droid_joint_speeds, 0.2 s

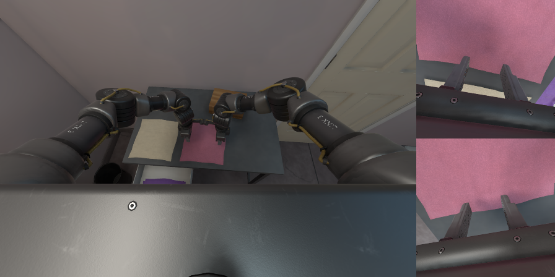R joints 69 1 -119 63 -55 -7 72, 502 -68 855, 0 0 -100, 99 -10 0, 50. L joints 64 8 -104 60 -62 -14 46, 520 111 855, 0 0 -100, -100 9 0, 52. Torso joints 944. Base. Head 0 63. Camera 113 -1 1619, 45 0 -89, 0 -100 0

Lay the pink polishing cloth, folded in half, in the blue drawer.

[-0.17, -0.08, -0.07, -0.31, 0.13, 0.04, -0.16, 0.54, -0.13, -0.10, -0.07, -0.29, 0.18, 0.03, -0.18, 0.53, 0.000, 0.000, 0.000, 0.00, 0.00, 0.00]
